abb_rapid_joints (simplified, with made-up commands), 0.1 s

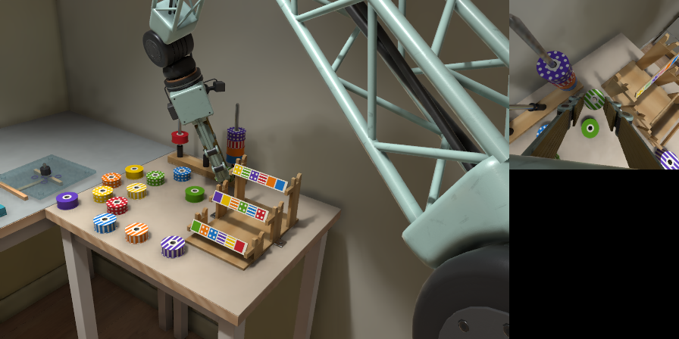R joints 31 56 83 -28 50 125, 719 -556 92, -26 -26 -93, -69 72 -1, 50. Torso joints 182. Base. Camera 100 252 596, 48 -76 -44, -83 -56 7
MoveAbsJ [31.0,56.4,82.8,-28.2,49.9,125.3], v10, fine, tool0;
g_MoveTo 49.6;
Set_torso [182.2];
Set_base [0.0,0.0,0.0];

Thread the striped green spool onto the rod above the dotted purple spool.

MoveAbsJ [31.1,53.0,82.6,-27.6,52.3,119.1], v400, fine, tool0;
g_MoveTo 45.2;
Set_base [0.0,-0.1,0.0];
